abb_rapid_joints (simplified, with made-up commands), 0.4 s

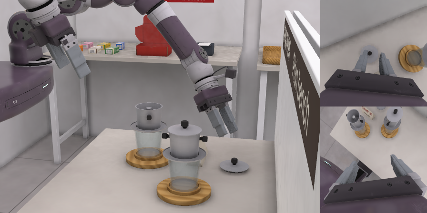R joints 2 -19 13 138 35 38 105, 311 -119 329, 27 34 -90, 73 -69 -5, 94. L joints 3 57 13 73 70 25 76, 651 133 111, 46 -37 -81, -62 -79 0, 35. Torso joints 791. Base. Camera 684 -1040 521, -18 94 -28, 98 19 0
T_ROB_R: MoveAbsJ [2.1,-19.1,12.7,138.5,35.4,37.5,105.4], v10, fine, tool0;
T_ROB_R: g_MoveTo 94.0;
T_ROB_L: MoveAbsJ [3.0,56.8,12.5,73.0,70.4,24.5,76.2], v10, fine, tool0;
T_ROB_L: g_MoveTo 34.6;
Set_torso [791.3];
Set_base [0.0,0.0,0.0];

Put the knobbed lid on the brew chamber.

T_ROB_R: MoveAbsJ [2.1,-19.1,12.7,138.5,35.4,37.6,105.3], v10, fine, tool0;
T_ROB_L: MoveAbsJ [2.5,61.5,12.8,68.1,73.4,23.0,74.9], v80, fine, tool0;
Set_base [-0.2,-0.1,0.0];
